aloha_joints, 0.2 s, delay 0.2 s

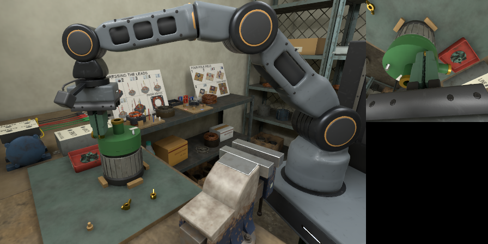R joints 12 38 62 0 80 90, 606 -126 1082, 1 0 -100, 98 -22 1, 2. Torso joints 499. Base. Camera 546 368 1259, -26 -90 -34, -96 29 -2
[0.216, 0.659, 1.074, -0.003, 1.402, 1.579, 0.02, 0.499, 0.000, 0.000, 0.000]

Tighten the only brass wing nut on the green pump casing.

[0.214, 0.663, 1.073, -0.005, 1.402, 2.095, 0.00, 0.499, 0.000, 0.000, 0.000]
